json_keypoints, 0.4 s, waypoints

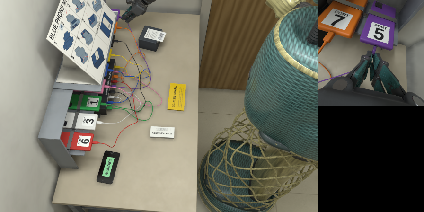R 922 -380 148, 62 16 -77, 25 -97 0, 6. Base. Camera 298 850 1396, 17 -50 -85, -95 -33 0
{"arm": {"points": [848.1, -398.9, 240.6, 918.8, -367.1, 148.1, 925.3, -392.3, 148.0]}, "base": [0.0, 0.0, 0.000]}

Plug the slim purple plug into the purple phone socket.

{"arm": {"points": [848.9, -398.7, 246.9, 921.4, -369.2, 155.4, 926.5, -388.6, 155.3]}}
